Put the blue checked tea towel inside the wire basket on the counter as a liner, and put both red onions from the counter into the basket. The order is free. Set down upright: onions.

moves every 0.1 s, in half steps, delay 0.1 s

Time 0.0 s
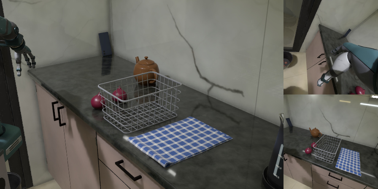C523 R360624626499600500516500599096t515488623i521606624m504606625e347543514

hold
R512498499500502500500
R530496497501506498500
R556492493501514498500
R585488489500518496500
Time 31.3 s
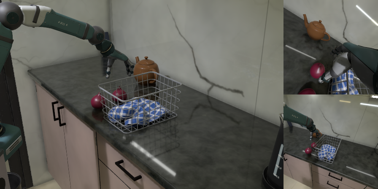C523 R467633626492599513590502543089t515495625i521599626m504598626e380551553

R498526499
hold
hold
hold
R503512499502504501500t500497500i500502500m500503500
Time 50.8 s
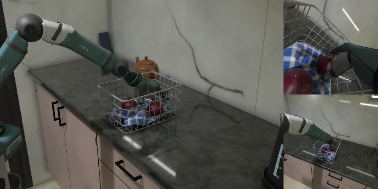C523 R506652587517599504593483534089t515495625i521598626m505599626e399560547

R504520500
hold
hold
hold
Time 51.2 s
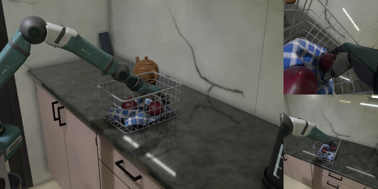C523 R507656587517599504593483534089t515495625i521598626m505599626e402562548

Rt500503500i500498500m500497500
Rt500511500i500489500m500489500
Rt500511500m500489500
Rt500510500i500490500m500489500
Rt500510500i500490500m500502500
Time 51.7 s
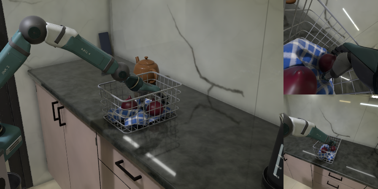C523 R507656587517598504593483534071t516504625i521589626m505590626e402562548

Rt500502500i500499500m500499500
Rt500507500i499497500m500497499
Rt500511500i499494500m500494499
R500498500t500512500i499493500
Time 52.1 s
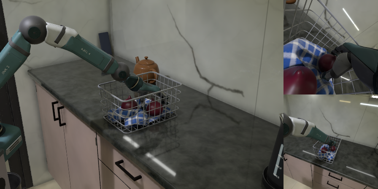C523 R507656587517598504593483534069t516505625i521588626m504589626e402562548

R500488500500500504500i500493500
R500476500500502509500t500512500i500493500m500495500
R501478498500506518500
R502488496500510529500
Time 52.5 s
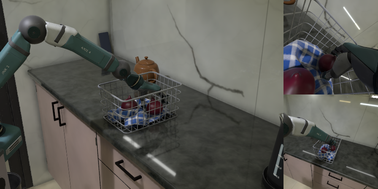C523 R507654587514599503593486533067t515506625i521587626m504588625e401562548

R503498495497512534500
R501500494497514534500
R500508496499510526500
R499520497498506514500
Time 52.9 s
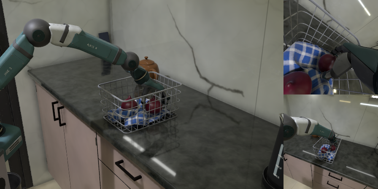C523 R506653586491600502596508525067t515506625i521587626m504588626e405566549

R501520498
hold
hold
hold
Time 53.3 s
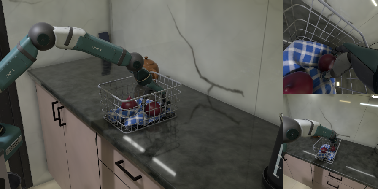C523 R506656586485599502596514523067t515506625i521587626m504588626e408568549

hold
Rt500508500i500495500m500496500
Rt500502500i500499500m500499500
Rt500499500i500501500m500501500
Rt500497500i500504500m500504500
